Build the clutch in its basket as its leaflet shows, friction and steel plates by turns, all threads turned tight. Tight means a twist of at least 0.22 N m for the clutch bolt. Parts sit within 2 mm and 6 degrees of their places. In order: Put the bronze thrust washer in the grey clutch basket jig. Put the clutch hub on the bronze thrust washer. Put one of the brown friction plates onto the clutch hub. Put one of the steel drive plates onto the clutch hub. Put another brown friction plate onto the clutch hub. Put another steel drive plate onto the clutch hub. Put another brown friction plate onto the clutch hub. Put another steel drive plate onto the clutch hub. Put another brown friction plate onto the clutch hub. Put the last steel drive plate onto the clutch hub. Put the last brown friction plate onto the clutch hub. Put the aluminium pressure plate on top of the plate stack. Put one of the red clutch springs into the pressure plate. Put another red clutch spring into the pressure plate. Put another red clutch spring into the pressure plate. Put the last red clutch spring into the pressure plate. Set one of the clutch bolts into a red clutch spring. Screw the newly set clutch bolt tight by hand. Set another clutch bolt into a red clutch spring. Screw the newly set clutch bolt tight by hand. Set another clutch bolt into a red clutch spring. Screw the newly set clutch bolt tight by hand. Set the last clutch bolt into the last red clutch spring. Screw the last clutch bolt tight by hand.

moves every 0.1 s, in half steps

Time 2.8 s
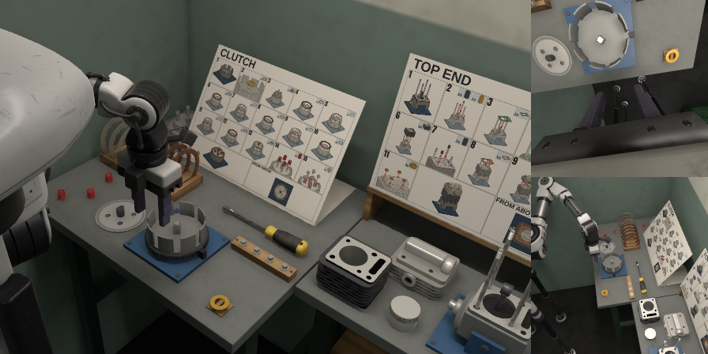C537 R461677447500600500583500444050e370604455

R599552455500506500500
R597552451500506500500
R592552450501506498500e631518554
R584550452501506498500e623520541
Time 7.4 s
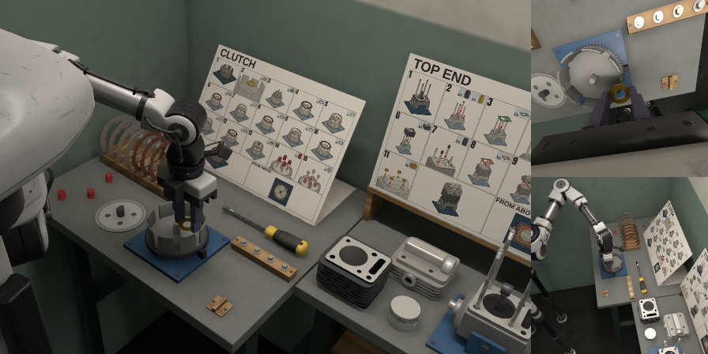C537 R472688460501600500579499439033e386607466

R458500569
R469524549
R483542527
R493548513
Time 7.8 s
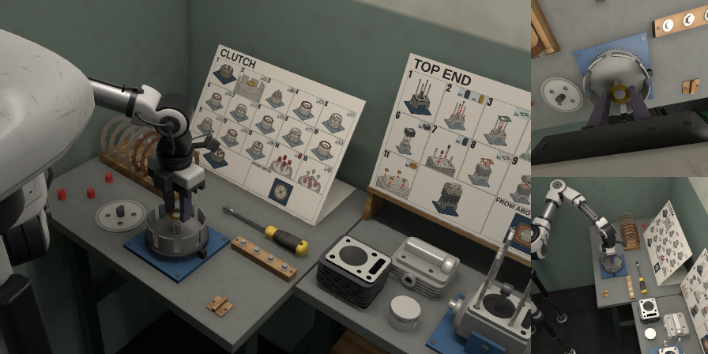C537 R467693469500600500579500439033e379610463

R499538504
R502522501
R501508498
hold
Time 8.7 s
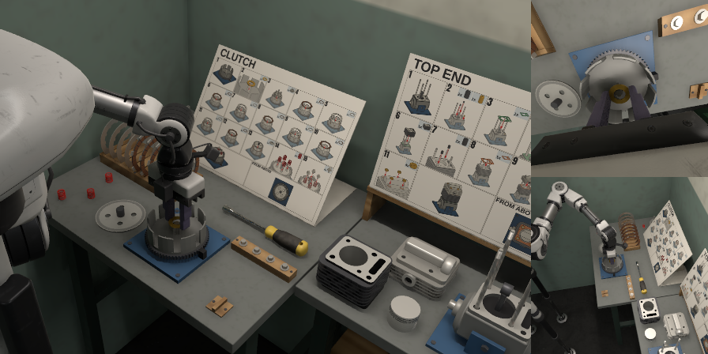C537 R467697469500600500579500439033e380614464

R498520503500498500500
R499524502
R499526502
R500522500
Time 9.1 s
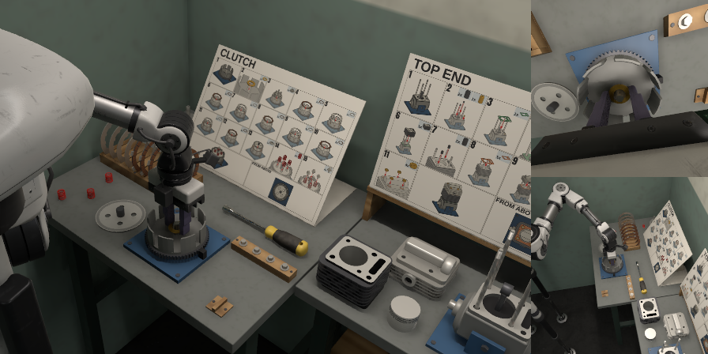C537 R466702469500600500580500440033e381615465

R502516501
hold
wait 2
R500500500500500500512
hold
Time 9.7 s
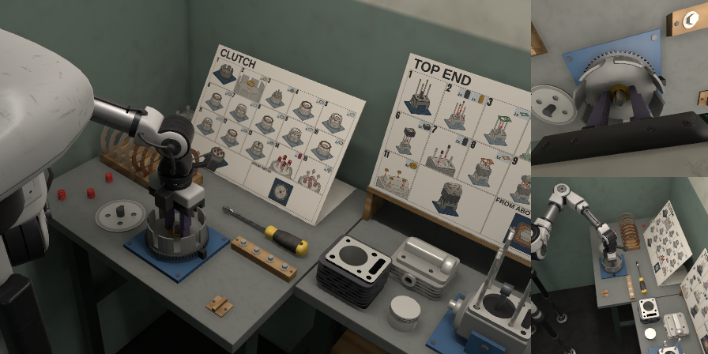C537 R466704469499600500580500440033e381617466

hold
hold
hold
hold
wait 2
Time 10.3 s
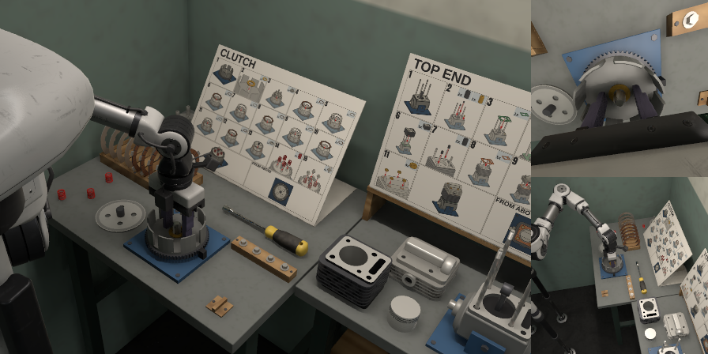C537 R466704469499600500580500440045e381617466

R500492500
R500482500
R500466500
R500452500e494468491
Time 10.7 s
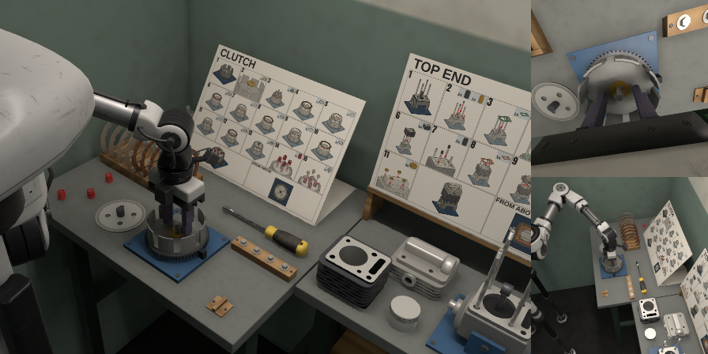C537 R466699469500600500580500440045e381615465

R500444500e493466490
R500444500e495466489
R500456500
R500470500
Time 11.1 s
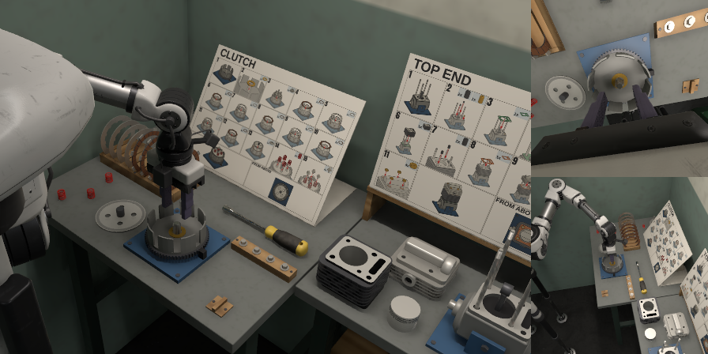C537 R466689469500600500580500440045e380608463

R500486500
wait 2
R500500500
B501500500
B510499500
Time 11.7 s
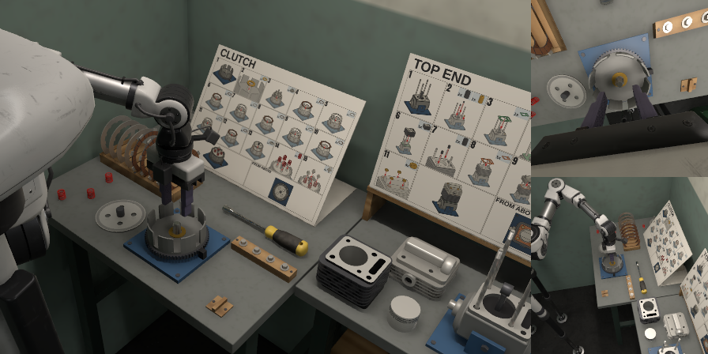C537 R466688469500600500580500440045e379608463

B524498500
B538496500
B542496500
B534496501
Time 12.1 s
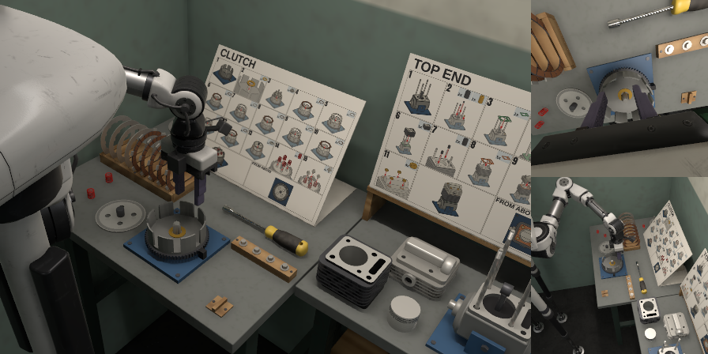C537 R473688481500600500580500440045e386608473

B518498501
hold
hold
hold
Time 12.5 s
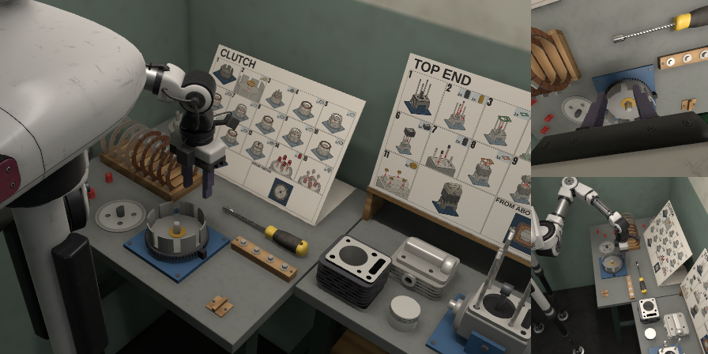C537 R475688484500600500580500440045e388608477

hold
hold
hold
R500492503500504500500
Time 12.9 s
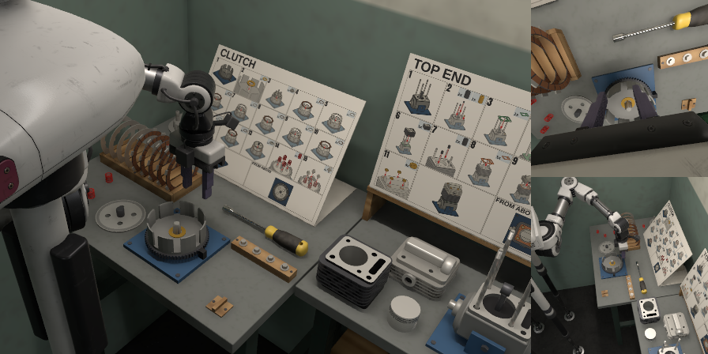C537 R475688484500600500580500440045e388608477

R502482511499512502479
R503476530495530507500
R507476549493550510500
R509482570490572515500e547504524
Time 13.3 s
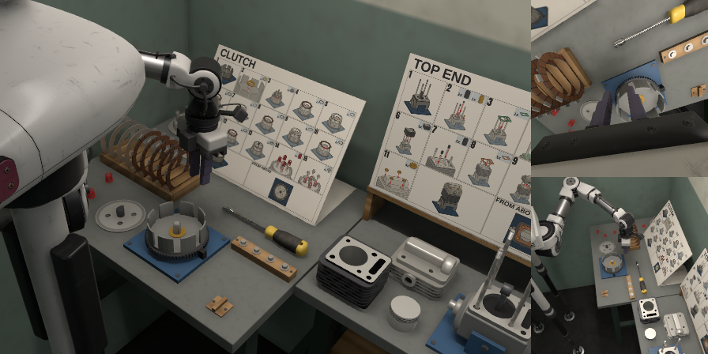C537 R476683491494600497562501421024e391608478

R508488585490588517500e559504528
R505492592492598521500e562504527
R500496593495600524500e560502523
R492498593500602524500e548496515
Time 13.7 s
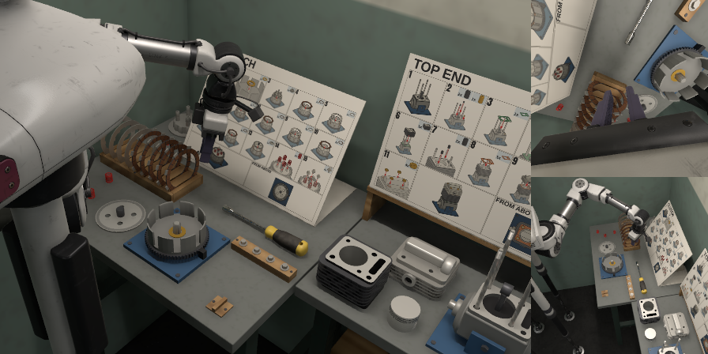C537 R477682510478598501499500400024e403609484

R486496591505602523500e530490507
R480496589509602521500e513484499
R477496587513602519500e493480493
R471496588517602517500e469482485
